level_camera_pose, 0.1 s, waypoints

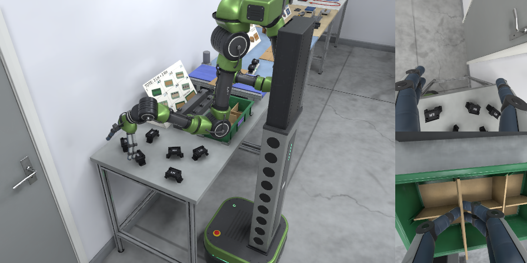R 113 1057 1680, 5 99 11, 49 -11 87, 0, tips 0 -7 144, 12 8 146, -12 8 146. L -339 863 1104, -38 91 -18, -75 -19 63, 126, tips 0 75 145, 12 -74 147, -12 -74 147. Base. Camera 2032, -1 58 81, 100 1 0
R528764670505599511549489587000t500500500i500500500m500500500 L415716526462591482425481563126t500500500i500500500m500500500 B500500500

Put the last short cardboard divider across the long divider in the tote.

R528772670504599510549489587000t500523488i500479489m500478488
